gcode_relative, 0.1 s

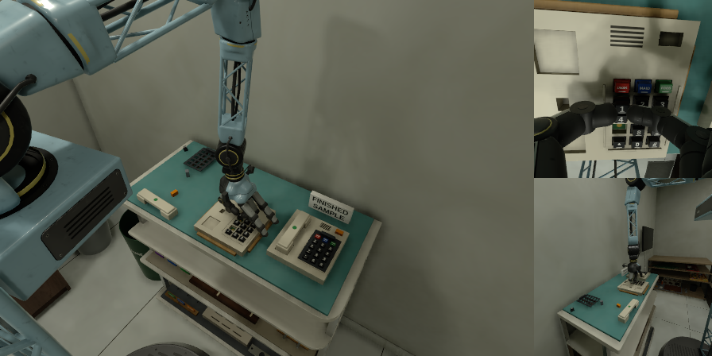R 549 -127 59, 0 -8 -100, -18 -98 8, 10, tips 0 -19 158, 30 120 162, 0 14 161, -30 116 164. Base. Camera -98 -452 896, 69 25 -68, 37 -93 3

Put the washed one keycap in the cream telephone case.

G91 G1 X-0.7 Y0.0 Z-1.7 A0.0 B0.0 C0.0 S5.7
